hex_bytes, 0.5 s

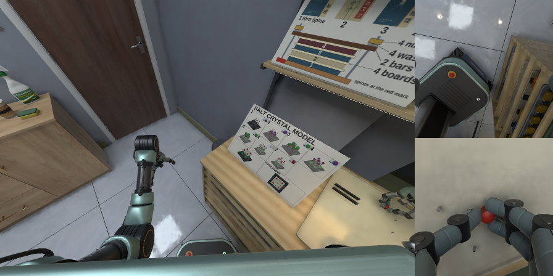R 792 656 166, 0 100 0, -19 0 98, 4, tips 0 -11 145, 12 10 147, -12 11 147. L -234 654 334, 0 100 0, 65 0 76, 126, tips 0 75 145, 12 -74 147, -12 -74 147. Base. Camera 1459, 0 76 66, 100 0 0

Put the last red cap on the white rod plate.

80781D6B9800800800FFB800800800800800800800800800800800800800800800000800800800800800800800800800800800800
